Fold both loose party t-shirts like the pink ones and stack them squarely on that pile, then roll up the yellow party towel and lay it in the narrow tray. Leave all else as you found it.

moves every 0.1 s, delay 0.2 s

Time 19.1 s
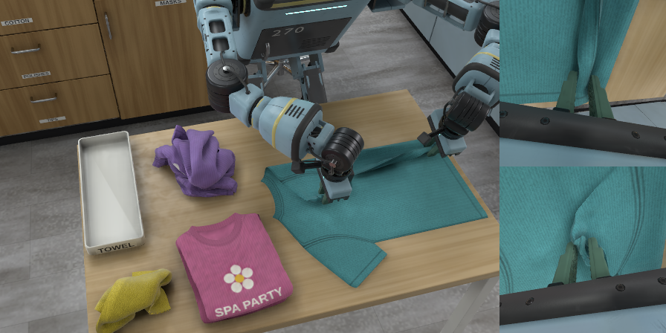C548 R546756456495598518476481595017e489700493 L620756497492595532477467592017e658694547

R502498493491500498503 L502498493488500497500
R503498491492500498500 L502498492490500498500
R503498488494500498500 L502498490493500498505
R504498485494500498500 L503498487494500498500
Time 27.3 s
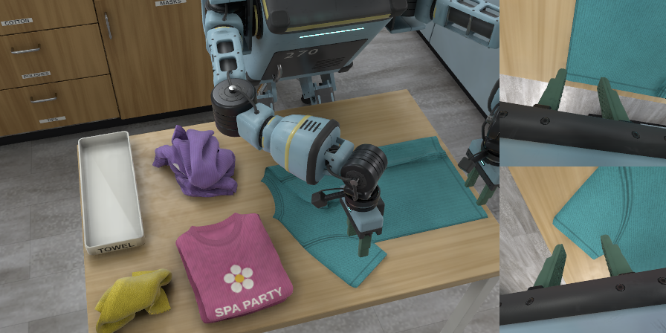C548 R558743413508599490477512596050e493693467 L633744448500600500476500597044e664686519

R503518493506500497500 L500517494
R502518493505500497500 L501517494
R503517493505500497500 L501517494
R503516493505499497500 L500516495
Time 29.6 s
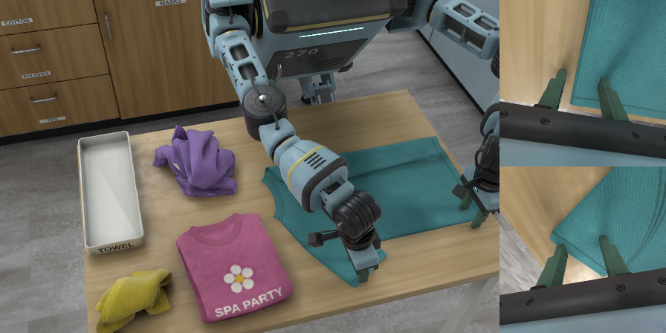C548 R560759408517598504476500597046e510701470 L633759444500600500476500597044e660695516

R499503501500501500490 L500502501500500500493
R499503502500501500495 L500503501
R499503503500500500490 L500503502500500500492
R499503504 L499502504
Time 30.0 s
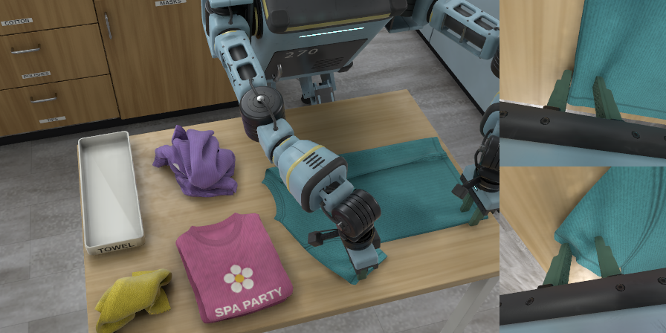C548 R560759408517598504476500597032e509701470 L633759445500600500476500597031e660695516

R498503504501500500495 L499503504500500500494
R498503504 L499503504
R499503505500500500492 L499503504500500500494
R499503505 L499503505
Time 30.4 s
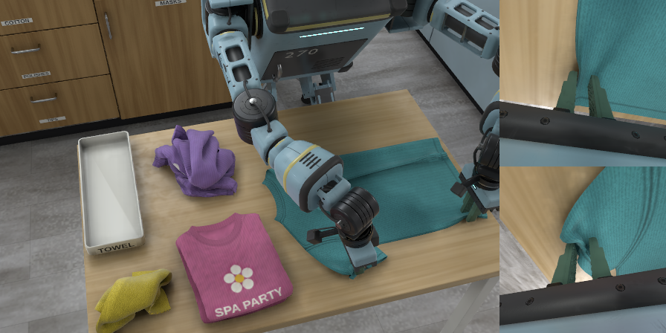C548 R560759410517598504476500597019e505702469 L633759446500600500476500597017e661695516

R498503504501500501497 L500503504500500500496
R498503504 L500503504
R499503504500500500495 L500503504
R499503503500500500500
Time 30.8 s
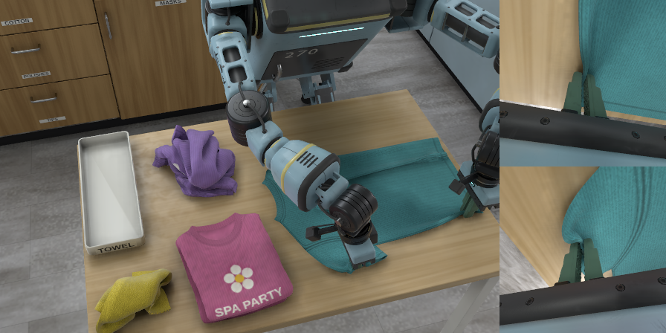C548 R560759411517598504476500597006e501703468 L632759447500600500476500597006e662695518

L500503502
hold
hold
hold
R499497503499500500500 L500499502499500500500
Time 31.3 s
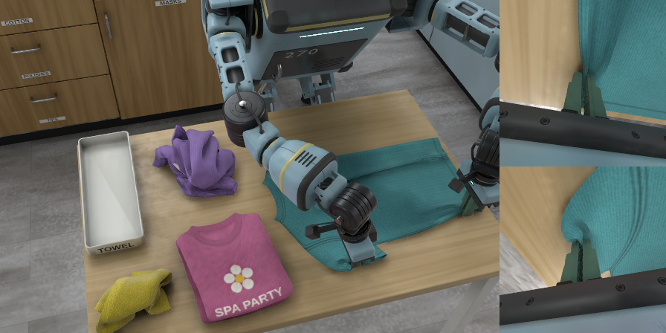C548 R559759412517598504476501597003e499703468 L632759448500600500476500597006e663695518

R499491505498500500500e486493497 L500496502498500499500
R498486505497501500500 L499494502497500499500
R498484506497501500500 L499494503496499499495
R498483508496500500500 L499494503496499499500
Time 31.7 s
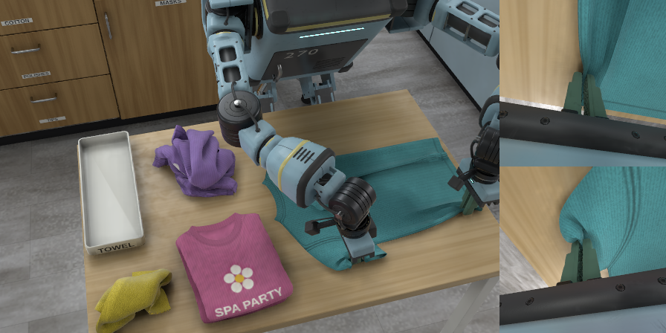C548 R559756413517599501476503597003e496702468 L632758449501600498477502597005e664694519

R498482509495500500500 L499493504496500499500
R497482512495500500500 L499493505496500499500
R497482514495501500500 L499493506495500499500
R496482515495501500500 L499493506495500499500
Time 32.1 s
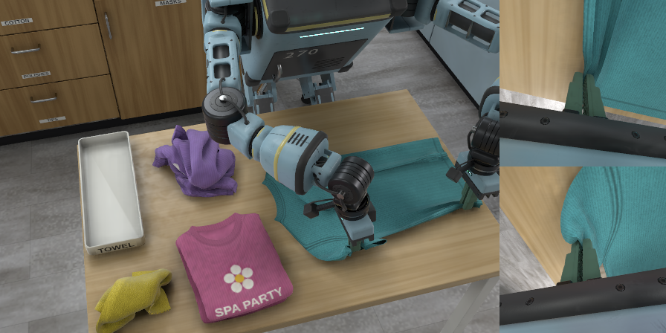C548 R558749417517598495477509597003e489698467 L632755450502600492476509597004e667693522

R496483517495500500500 L498493507494500499500
R495485519495500500500 L498494508494500499500e508493509
R495486522495501501500 L498494509495500498500
R494488523494501501500e483491502 L498495509495500498500
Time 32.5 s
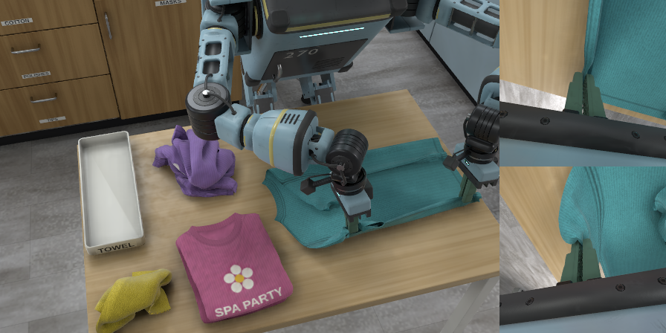C548 R556741424517598486477517596003e480695467 L631752453504599483476517596004e671691526

R494490524494500500500e481491503 L498496510494500499500
R493493525494500500500 L498497511494500499500
R493496526494500500500 L498498511494500499500
R494498526494500500500 L498499511494500498500
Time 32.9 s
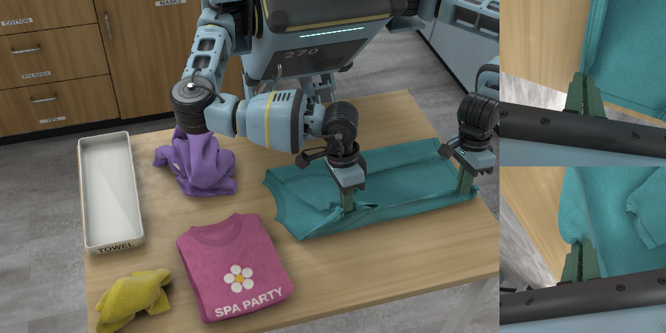C548 R554736434516596477478526594003e472692467 L630750457506597475476526594004e674689530

R494501526494501500500 L497500511494500498500
R494505526494501501500 L497501510494500498500
R494507525494501501500 L498502510494500499500
R494509523494500500500 L498503510494500499500
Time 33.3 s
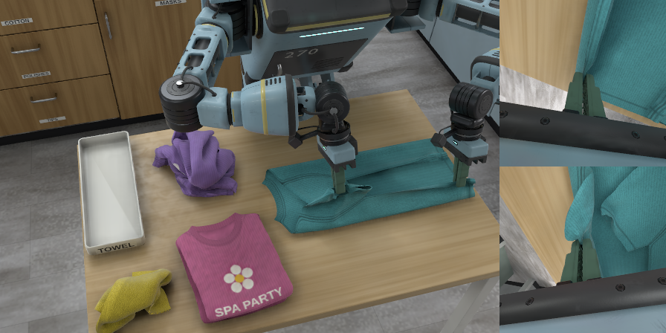C548 R551736447515593466479536591003e466692469 L629750463509593465477536591004e678689536

R494512522494500500500e494502501 L498504509494500499500
R495514520495501500500 L498505508495500498500
R496514518495501501500 L498505508495500498500
R496515516495500501500 L499504506495500499500
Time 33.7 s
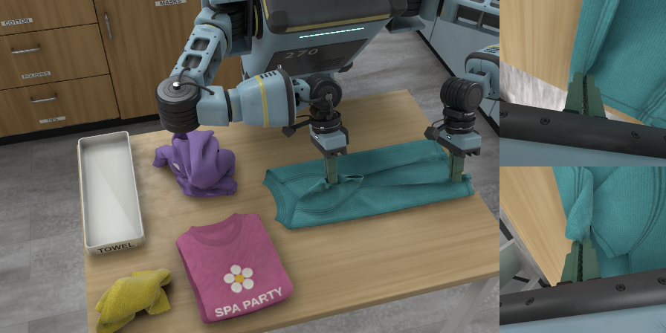C548 R549740455515590459479544588003e464693469 L628751466510590458478543587004e680690539

R497516514494500500500 L499505506495500499500
R497516512495500500500 L499506505495500499500
R497515510495500500500 L499506504495500499500
R498515508496501500500 L499505503496500499500
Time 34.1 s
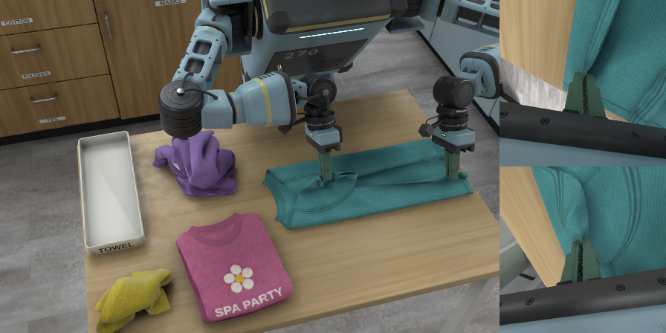C548 R547747462514586452480550584003e465696469 L627753469512587451479550584004e681693541

R498514507496501500500 L499504503496500499500
R499513505496500500500 L499504502496500499500
R499511504497500500500 L499504502497500499500
R500506502
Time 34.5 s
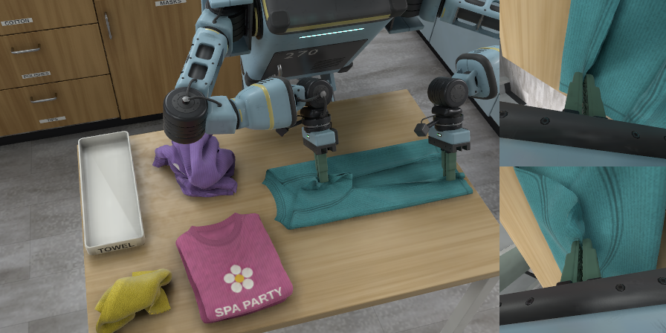C548 R546754466514583446480556580003e466702469 L627755471514583445480556580004e682695543

R500502501
hold
hold
hold
hold
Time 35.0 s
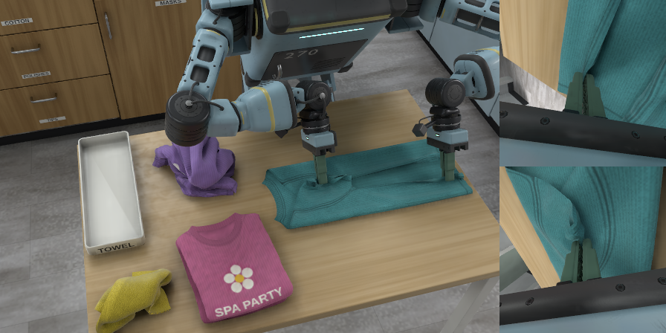C548 R546755466514582445480557580003e467703469 L627756471514582445480557580004e682696543

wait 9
R499500501507500502510 L500500502507500502510
R498500503514500504514 L500500504514500504514e496489494
R498499504517500504500 L499499504517500504500e496488492
R497499505517500504509 L499499504517500504508e495491491
R496499505517500505500 L499499505517500504500e495494491
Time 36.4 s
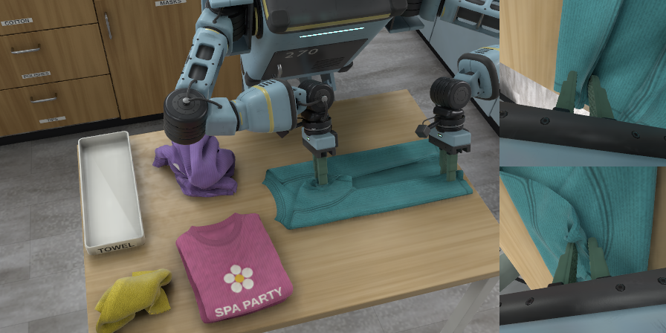C548 R545755467511589456479545587017e466702469 L627756472511589456478545586018e682694542

R497498505516500504500 L498498506516500504500e495494491
R496499509513500503500 L498499509513500503500e497496494
R495499512509500502504 L498499511508501502504e499497499
R493499517507500502500 L497499515505500501500
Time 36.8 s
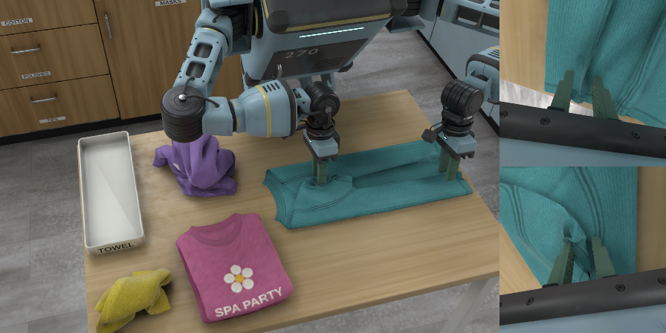C548 R544755470505598481477519595026e465701469 L626756475505598481476520595026e679690537

R493499521506500502500 L496499517505500501500
R492500522506500502500 L496500517506500501500
R492498519506500501506 L496498515505500501505
R492496515505500501500 L496495512504500501500
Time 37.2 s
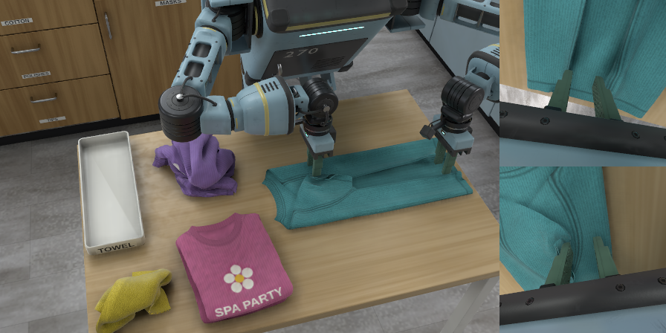C548 R541754479502600491476509597030e464701470 L624755482503599489476511596030e680690538

R493493511503500501503 L496492509503500501503
R494488508502500501500 L496488507503500501500
R494483507502500501503 L496485507503500501503
R493479507e496486500 L495480506503500501500
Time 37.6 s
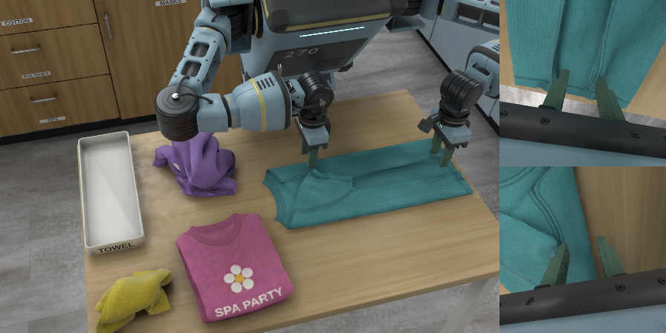C548 R538752484501600496476504597039e462700470 L623753486502600494476507597038e680689539

R493477506502500500504e496484501 L495477505503500500503
R493474504502500500500 L495474504503500500500
R494474503502500501500 L496474503503500501500
R496483502 L498484502
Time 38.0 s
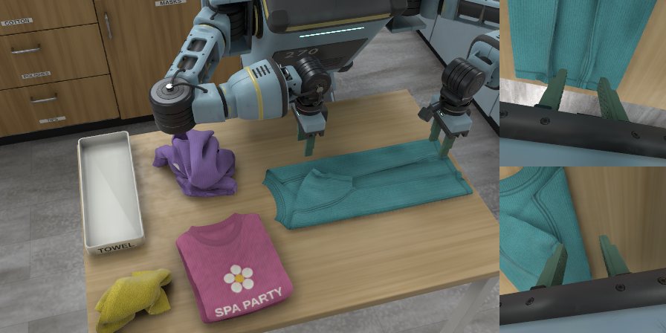C548 R535743486500600499476501597046e460695470 L621744488501600498476502597044e680686539

hold
R500500500500500500500
hold
hold
hold
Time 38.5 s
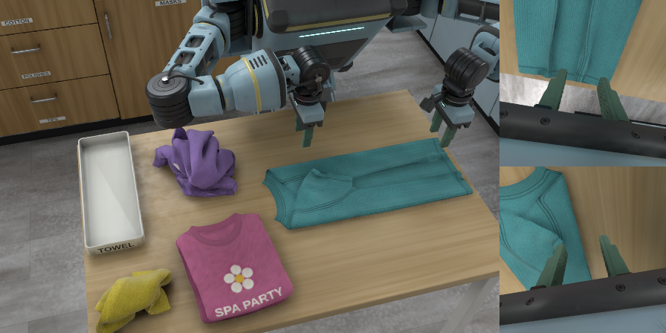C548 R534737487500600500476500597046e459691471 L620738489500600500476500597044e679683538

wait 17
B497501500
B487504500
B475509500
B467511500
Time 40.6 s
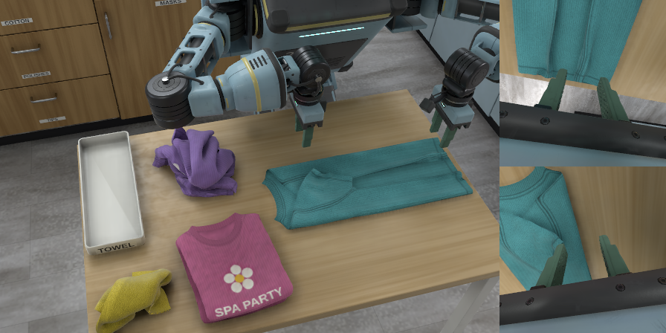C548 R534737488500600500476500597046e459691471 L620738489500600500476500597044e679683539

B471510500
B484506500
B495505500
B498510500
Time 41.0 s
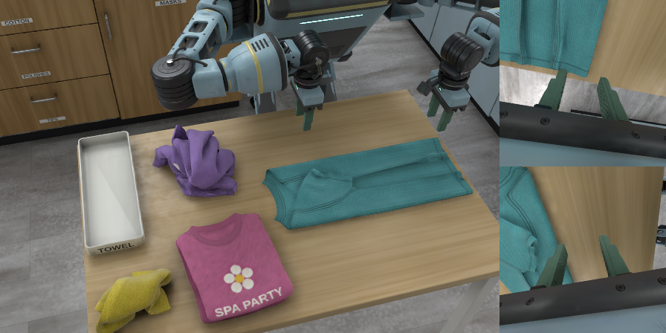C548 R535736503500600499476501597046e461691485 L621737504500600500476500597044e680683553

B495519500
B491526500
B489528500
B490526500
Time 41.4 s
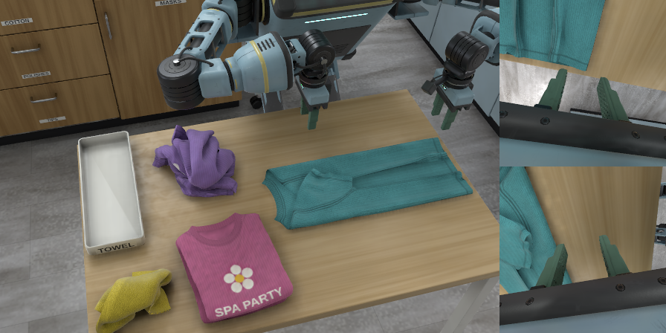C548 R540737504500600500476500597046e464691487 L626738506500600500476500597044e684683554

B492520500
B496512500
hold
hold
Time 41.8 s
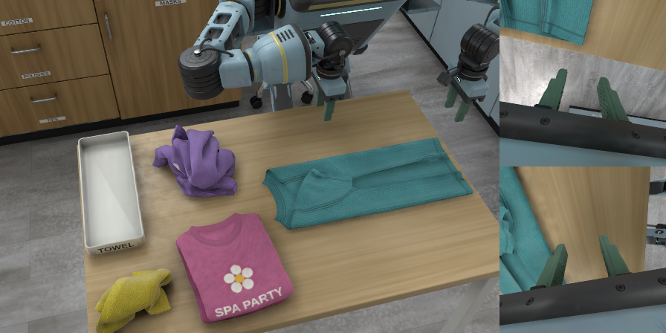C548 R549736511500600500476500597046e474691494 L635738513500600500476500597044e694683561

hold
hold
hold
hold
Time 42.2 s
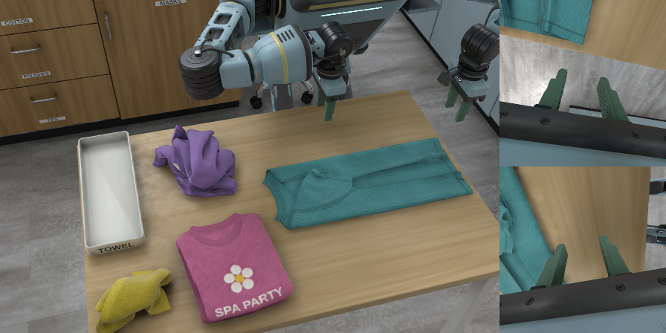C548 R549737510500600500476500597046e475691494 L635738512500600500476500597044e695683562

hold
R520500498500508499500 L499500486500492500500
R541500495499516498500 L499500472500484500500
R549501493499519498500 L500501466500481500500
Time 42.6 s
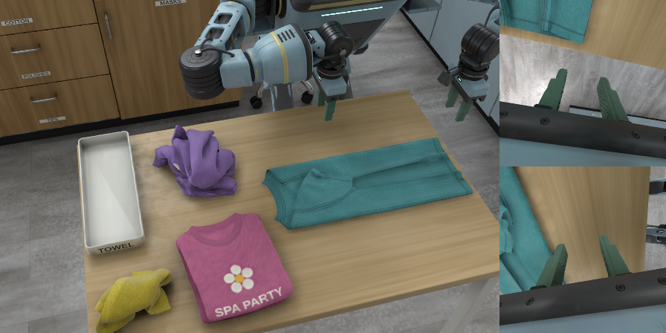C548 R552736510501600500481500598046e478691493 L635738510500600500471500596044e694683560

R546501494499519498500 L499502467500481500500
R543501496498519497500 L498501469500482500500
R542501495498518497500e537497498 L499501471500482500500
R541501495499518497500e535495500 L500502472499481500500e486497486
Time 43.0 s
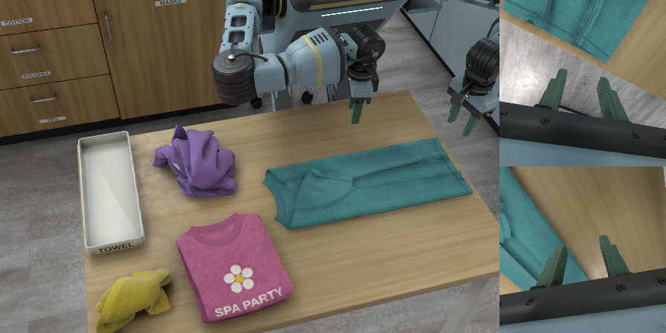C548 R573737508503600497509503600046e497691490 L635738496500600501446499584044e688683552

R539502495499519498500 L499502473499481500500
R537502496498519498500 L499501474499481500500
R535503497498518497497 L499503477500481499500
R533502497498518497500 L499503478500482499500
